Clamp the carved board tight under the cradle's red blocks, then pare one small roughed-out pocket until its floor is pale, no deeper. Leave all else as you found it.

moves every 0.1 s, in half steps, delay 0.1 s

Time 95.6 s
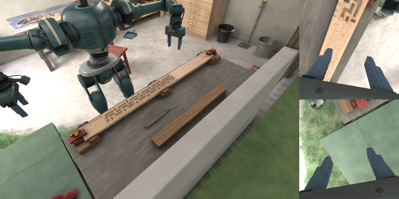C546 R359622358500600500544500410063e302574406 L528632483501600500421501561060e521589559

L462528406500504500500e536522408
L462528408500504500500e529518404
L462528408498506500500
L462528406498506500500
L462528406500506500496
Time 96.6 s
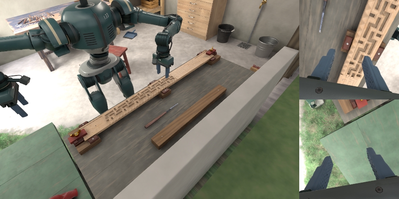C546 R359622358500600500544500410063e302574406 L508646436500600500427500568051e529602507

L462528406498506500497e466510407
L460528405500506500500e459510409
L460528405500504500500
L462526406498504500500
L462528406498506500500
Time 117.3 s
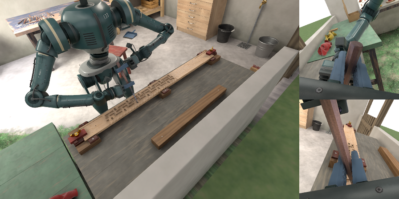C546 R464656432579507561555446436011e348639390 L443634433429511430445554564014e520626537

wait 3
R502496500 L500496500
R502494500 L500494500
R503496503 L503496503
R507500506 L505498505
L505500505
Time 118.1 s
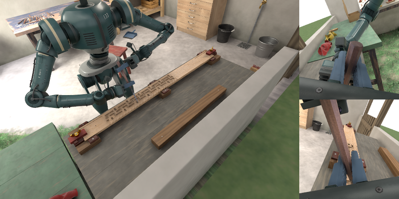C546 R464655433579507561555446436011e348638389 L444633434429511430445554564015e520626537

hold
hold
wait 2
R499500498 L495500497
R493500494 L491500494
R493500494 L491500494
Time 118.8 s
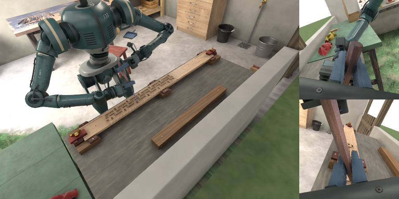C546 R464655433579507561555446436011e348638389 L444633434429511430445554564014e520626538

hold
hold
hold
R502500499
R503500497 L500500498
L501500496
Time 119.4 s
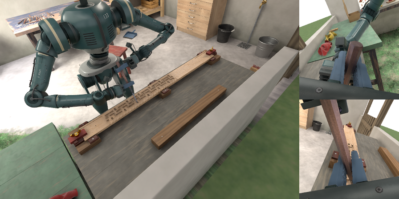C546 R463655432579507562555446436011e348638390 L443633433430511430445554564014e521625536

R503500497
R503500497 L500500498
R503500497 L500500498
R503500497 L500500498
R503500497 L500500498
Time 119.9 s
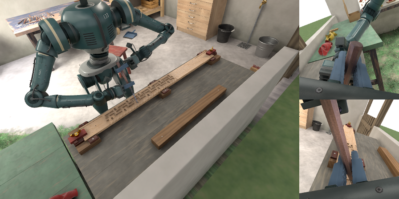C546 R464655431579507561555446436011e348638390 L444633432430511430445554564014e520626535

R505500497 L500500498
R500500500 L500500500
hold
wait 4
R495502503 L493502502
R490502506 L488502505
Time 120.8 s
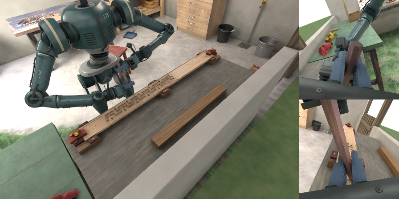C546 R464655431579507561555446436011e348638389 L444633432430511430445554564014e520626535

hold
R496500501500500502500
hold
hold
R496500501 L496502501
R492502500 L493502502
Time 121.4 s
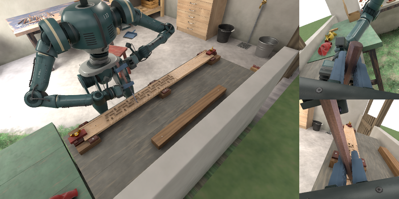C546 R463655432579507561555446436011e347638390 L442634433430511430445554564014e521625535

R491504502 L493506502
R494508500 L496508501
R496514501 L496514501
R496518501 L498518501
R498518500 L500516498
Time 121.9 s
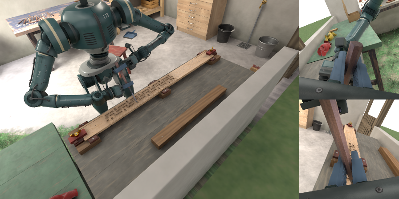C546 R462656433579507562554445437011e346639391 L441635434430511430446555563015e520626535

R501516496 L506512493
R504514491 L511510488
R507514487 L514510485
R507514487 L514510485
R504514491 L511508488
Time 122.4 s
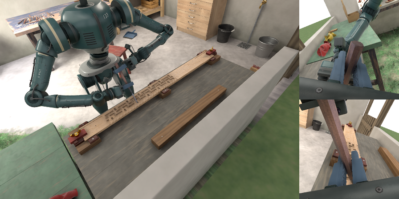C546 R462657432578506562554444437011e347639391 L441636433429511430446556563015e519628536

L511508490
R501512494 L508508492
R499504498 L505500497
R495496503 L502492500
R493494504 L501490502
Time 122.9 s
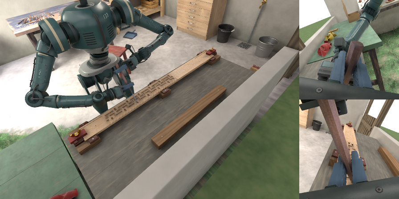C546 R463657431578506562554445437011e347639391 L442635433429511430446556563015e519628535

L499494506
R495502503 L499502504
R496508501 L500508502
R496514501 L500514502
R496518501 L500518502
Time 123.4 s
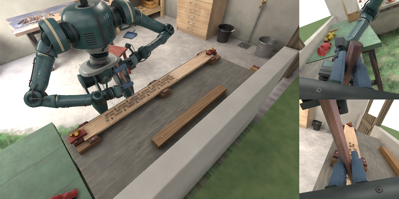C546 R462656432579507561555446436011e346638390 L441634433429511430445554564015e520626535

R498518500
R501516496 L506512493
R504516491 L511512488
R507516487 L514512485
R507514487 L514510485
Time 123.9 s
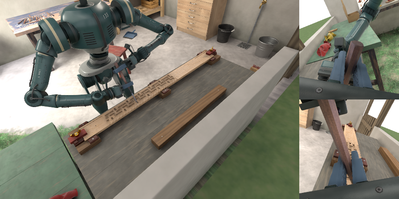C546 R462657433579507561554444437011e346639391 L440636434429511430446556563015e519628536

R504514491 L511508488
L511508490
R501512494
R499504498 L505498495
R496494501 L502490499
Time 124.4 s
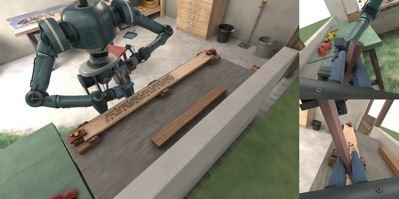C546 R463657431578507562554445437011e347639391 L442636433429511430446556563015e519629535

R493492504 L500490502
L497494505
R495502503 L497502505
R498510501 L500510502
R496516501 L500516502
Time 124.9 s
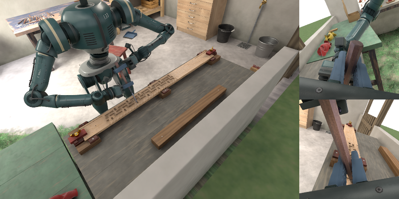C546 R462656432579507561555446436011e346639390 L441634433429511430445554564014e520626535

R496518501 L499518504
R498518500 L502516499
R501516496
R504516491 L511510488
R507516487 L514510485
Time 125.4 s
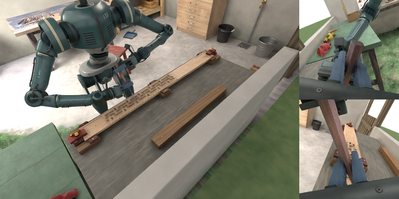C546 R462657433579507561554444437011e346640392 L440636434429511430446556563015e519628536

R507514487 L514510485
R504514491 L511508488
L511508490
R501512494 L508506492
R499504498 L505498495
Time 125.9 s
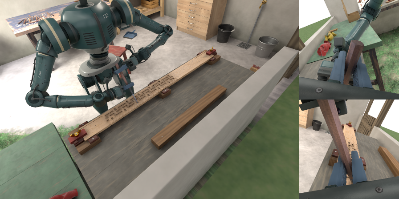C546 R463657431578507562554445437011e347640391 L442636433429511430446556563015e519629535

R496494501 L502490500
R493492504 L500490502
R493496504 L497494505
R495502503 L497502503
R496510501 L500510502
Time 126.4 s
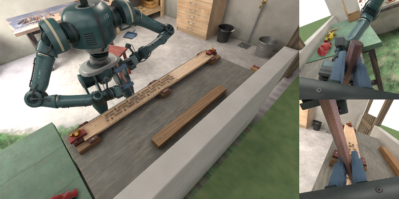C546 R462656432579507561555446436011e346639391 L442634433429511430445554564014e520627535

R496514501 L500514502
R496518501e499504504 L500518502
R498518500e501502502 L502516499
R501518496e502502500 L506514493
R504516491e504502499 L511512488
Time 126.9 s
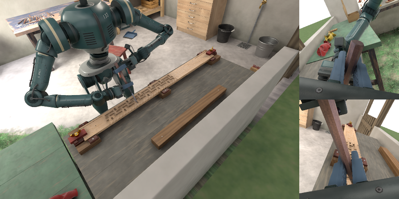C546 R462657433579507561554445437011e346639391 L440636434429511430446556563015e519628536

R507516487 L514512485
R507514487 L514508485
R504514491 L511508488
L511508490
R501512494 L508508492
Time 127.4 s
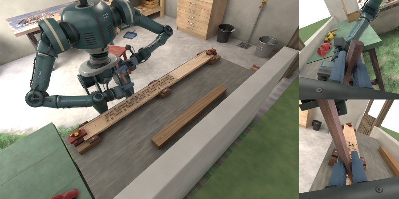C546 R463657431578507562554445437011e347639391 L442636433429511430446556563015e518629536

R499504498 L505498495
R496494501 L502490499
R496492501 L502488500
R496494501 L500492502
R499496498 L500496500
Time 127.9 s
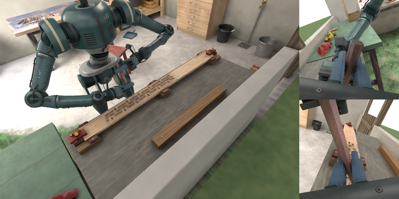C546 R463656431579507561555446436011e347639390 L442635432429511430445554564014e520627535

hold
hold
hold
R502500500 L505500503
R507502504 L509500506
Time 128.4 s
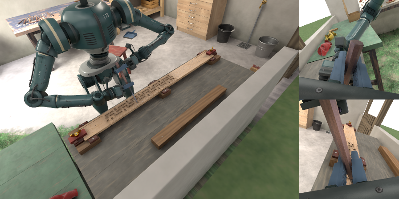C546 R463656431579507561555446436011e347638390 L442634432430511430445554564014e520627535

R505504505 L507504506
R501506502 L501506504
L500506502
hold
R500504498
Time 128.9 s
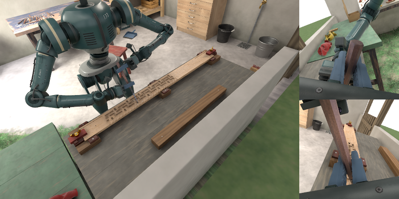C546 R464656432579507561555446436011e348639390 L443635433430511430445555563014e519628537

hold
hold
R500500498 L502500499
R500498498 L502496499
R498498493 L500496494
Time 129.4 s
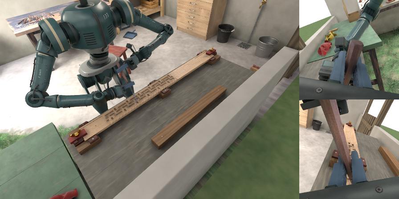C546 R464656432579507561555446436011e348639390 L443635433429511430445555563014e519628537

R497500489 L496500491
R496504491 L498504493
R499508496 L499508498
R499508498
L500504500
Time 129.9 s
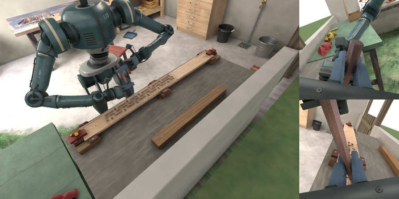C546 R463657431578507562555446436011e347639390 L443635432430511430445554564014e519628535

hold
hold
hold
R499500498 L502498499
R499496498 L500494498
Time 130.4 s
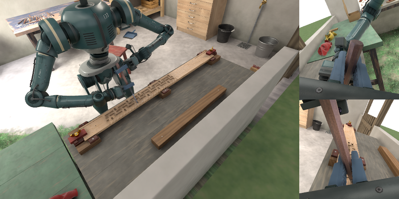C546 R463657431578507562555446436011e347639390 L442635432430511430446555563014e519628535

R498496500 L500494502
R496498501 L497498505
R495504503 L497504505
R496508501 L497508503
R498506500
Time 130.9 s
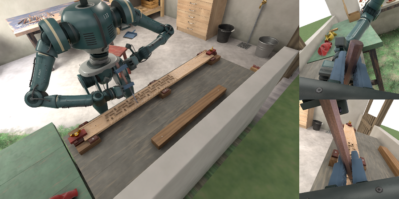C546 R463656431579507561555446436011e347639390 L442635432430511430445554564014e520627535

L500504500
hold
hold
hold
R499500498 L502498499e505492497
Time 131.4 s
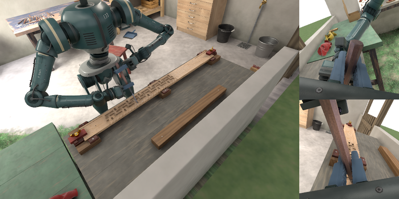C546 R463657432579507562555446436011e347639391 L442635432430511430445555563014e519628535

R499496498 L502494499
R498494500 L500494502
R495496503 L497498505
R495504503 L497504505
R496508501 L499508504
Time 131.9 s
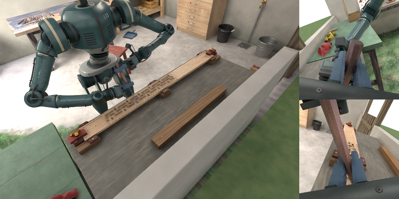C546 R463656432579507561555446436011e347638390 L442634432430511430445554564014e520626535

R498506500
hold
hold
hold
R499504498
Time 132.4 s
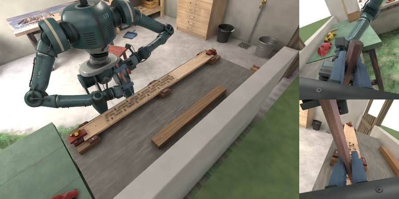C546 R462657432579507561555446436011e346639391 L441635433430511430445555563014e520627535

hold
hold
R499498498 L502498499
R500494498 L502492499
R503492503 L507492504
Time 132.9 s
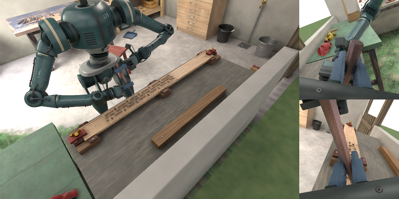C546 R462657432579507561555446436011e346639391 L442635433429511430445555563014e520627535

R507496506 L510496509
R507504506 L508504508
R503508503 L503510505
R498514501 L499514504
R498516501 L499516504
